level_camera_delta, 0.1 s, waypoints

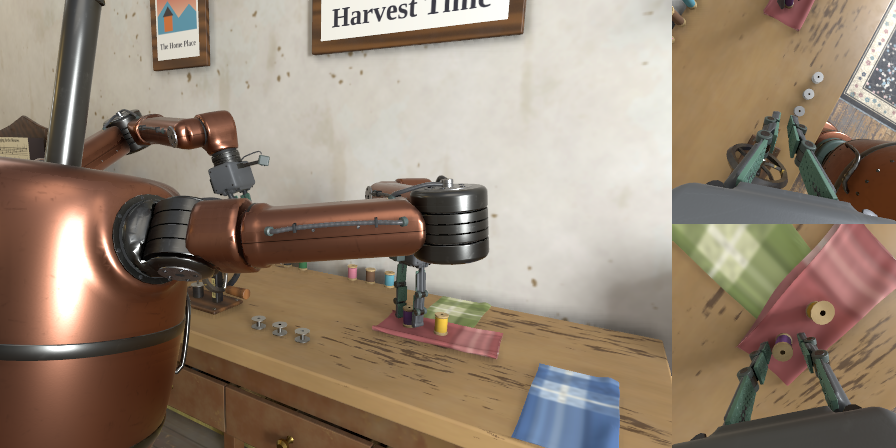R 174 372 956, 1 100 1, 47 0 -88, 49. L -185 223 1003, 32 94 -9, -29 0 -96, 16. Camera 407, 0 18 98, 100 -2 0

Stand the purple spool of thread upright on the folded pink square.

R500500500500498500504 L500500500500501500500
